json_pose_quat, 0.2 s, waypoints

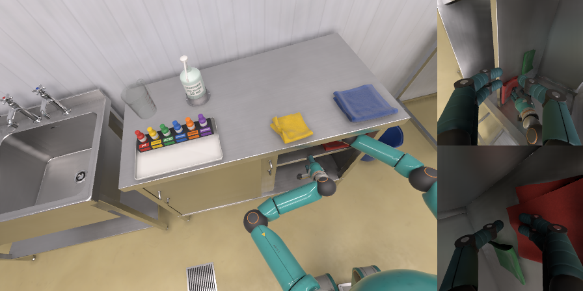R 851 -216 587, 63 -22 -74, -70 25 -67, 25, tips 0 -20 145, 12 23 147, -12 21 146. L 656 23 678, 73 -15 -66, 67 0 74, 25, tips 0 21 146, 12 -21 147, -12 -21 147. Base. Camera 260 365 1665, 53 6 -85, -17 -97 -18
{"right": {"position": [0.851, -0.216, 0.587], "rotation": [0.208, -0.540, 0.762, -0.291], "gripper": 0.025, "thumb": [0.000, -0.020, 0.145], "index": [0.012, 0.023, 0.147], "middle": [-0.012, 0.021, 0.146]}, "left": {"position": [0.656, 0.023, 0.678], "rotation": [0.334, 0.664, 0.625, 0.238], "gripper": 0.025, "thumb": [0.000, 0.021, 0.146], "index": [0.012, -0.021, 0.147], "middle": [-0.012, -0.021, 0.147]}, "base": [0.000, 0.000, 0.000]}

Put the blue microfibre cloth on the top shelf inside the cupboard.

{"right": {"position": [0.840, -0.210, 0.605], "rotation": [0.222, -0.546, 0.751, -0.296], "gripper": 0.027, "thumb": [0.000, -0.022, 0.145], "index": [0.012, 0.022, 0.147], "middle": [-0.012, 0.020, 0.146]}, "left": {"index": [0.012, -0.020, 0.147], "middle": [-0.012, -0.020, 0.147]}}
